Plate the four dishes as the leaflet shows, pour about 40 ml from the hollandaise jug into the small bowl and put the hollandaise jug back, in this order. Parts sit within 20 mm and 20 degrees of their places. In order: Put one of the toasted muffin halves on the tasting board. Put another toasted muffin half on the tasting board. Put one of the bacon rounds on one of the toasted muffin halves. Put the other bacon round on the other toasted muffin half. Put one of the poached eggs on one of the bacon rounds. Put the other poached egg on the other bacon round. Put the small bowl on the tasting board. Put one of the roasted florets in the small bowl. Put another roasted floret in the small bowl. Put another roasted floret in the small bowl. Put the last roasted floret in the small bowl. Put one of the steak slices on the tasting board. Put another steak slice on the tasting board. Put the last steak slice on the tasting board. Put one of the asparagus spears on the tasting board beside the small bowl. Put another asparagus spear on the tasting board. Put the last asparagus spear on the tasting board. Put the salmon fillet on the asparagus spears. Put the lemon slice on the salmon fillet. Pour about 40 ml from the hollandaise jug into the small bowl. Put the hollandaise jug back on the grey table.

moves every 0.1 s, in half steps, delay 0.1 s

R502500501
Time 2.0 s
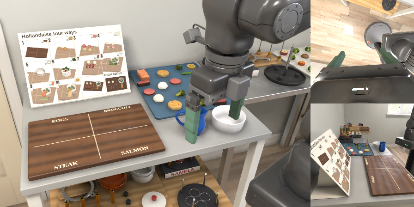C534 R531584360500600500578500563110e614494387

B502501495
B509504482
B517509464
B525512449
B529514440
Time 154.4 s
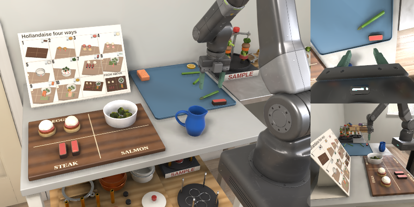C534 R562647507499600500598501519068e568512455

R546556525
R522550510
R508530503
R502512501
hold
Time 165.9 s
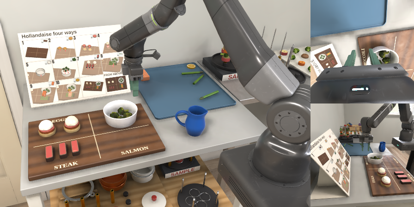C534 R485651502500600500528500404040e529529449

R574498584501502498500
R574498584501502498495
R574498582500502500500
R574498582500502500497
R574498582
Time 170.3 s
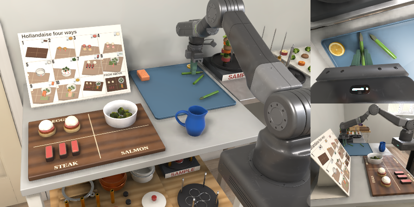C534 R552669581500600500521500402012e561568498

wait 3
R499490497
R499480497
R501470498
R501468498
R501478498
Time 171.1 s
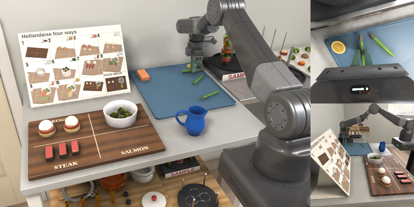C534 R552665581500600500521500402012e561566498

hold
R501498498
hold
R499494497
R498478495
R494458487
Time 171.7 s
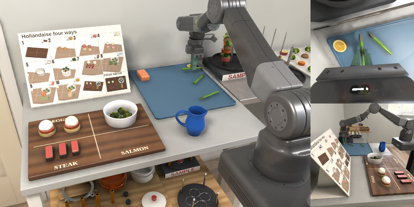C534 R552663580500600500521500402012e561565497

R482442468
R469440444
R459452425500498500500
R453468413
R449482407500496500500
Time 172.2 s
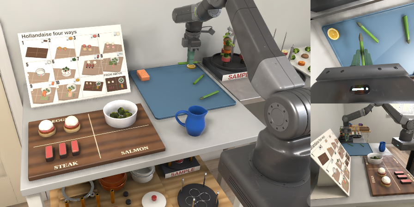C534 R544650567500600500522500403012e559549488

R448492404
R448498404500498500500
R447498406500498500500
R449498407498496499500
R449498407
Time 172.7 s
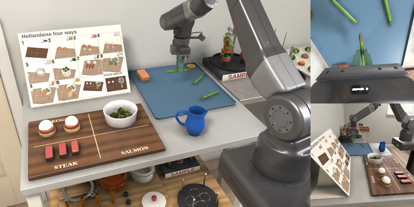C534 R529648542500600501525501403012e552533473

R449498407500498500500
R450498405500498500500
R450498405499496502500
R449498407
R449498407500498500500
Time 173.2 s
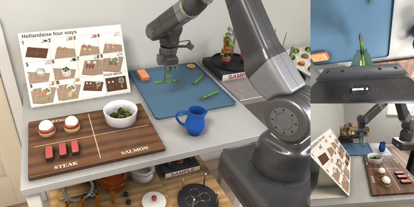C534 R515648516500600500528500404012e545524459

R449498407500498500500
R450498405498496499500
R449498407
R449500407499498502500
R450498405499498502500
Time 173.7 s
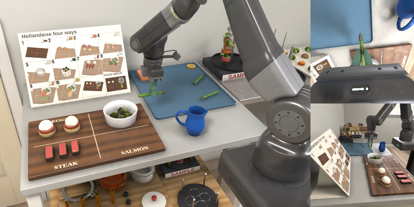C534 R501648491501600500530500405012e538520444

R450498405500496500500
R451500407500496500500
R451502407499496502500
R452506410
R457516420
